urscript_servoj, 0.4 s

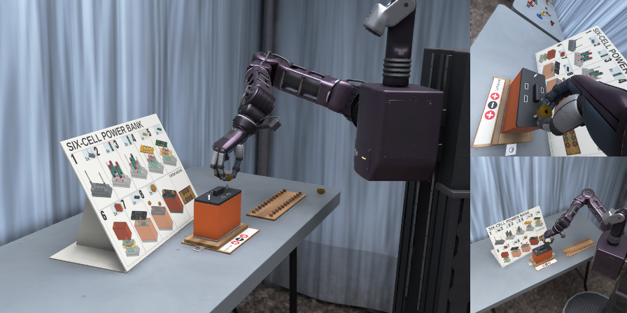R joints 110 37 -110 126 63 -58 73, 449 -19 146, 0 0 -100, 88 47 0, 18, tips 12 24 104, 20 55 105, 5 55 105, -9 36 47, -18 35 43. Torso joints 575. Base. Camera 561 1273 505, -10 -97 -23, -100 9 3
servoj([1.9272, 0.6401, -1.9166, 2.2037, 1.0927, -1.0189, 1.2656])
rq_move(197)
set_thumb([0.012, 0.024, 0.104])
set_index([0.020, 0.055, 0.105])
set_middle([0.005, 0.055, 0.105])
set_ring([-0.009, 0.036, 0.047])
set_little([-0.018, 0.035, 0.043])
set_torso([0.575])
set_base([0.000, 0.000, 0.0000])

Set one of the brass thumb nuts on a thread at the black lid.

servoj([1.9125, 0.6399, -1.9212, 2.2045, 1.0716, -1.0166, 1.2735])
rq_move(244)
set_thumb([0.014, 0.038, 0.100])
set_index([0.019, 0.048, 0.103])
set_middle([0.005, 0.048, 0.103])
